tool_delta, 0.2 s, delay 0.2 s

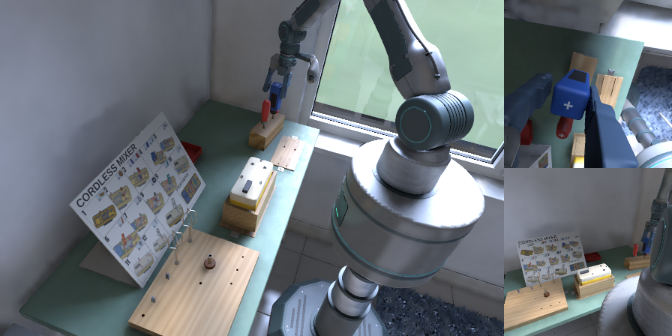R 189 691 1235, 1 100 0, 89 -1 -46, 58. Base. Camera 1661, 7 66 75, 99 -10 0

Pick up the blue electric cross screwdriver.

R500497529500500500500 B500500500
